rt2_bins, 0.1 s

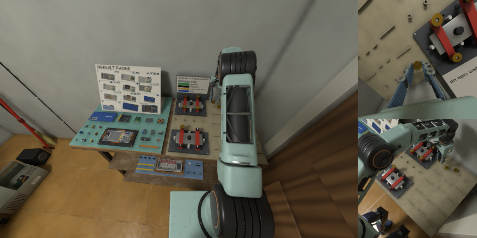R 668 -107 69, 0 0 -100, 44 90 0, 27. Base. Head 0 49. Camera -2 135 639, 66 0 -75, 0 -100 0

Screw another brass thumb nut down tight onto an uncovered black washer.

0 113 134 134 128 127 170 255 128 128 128 128 128
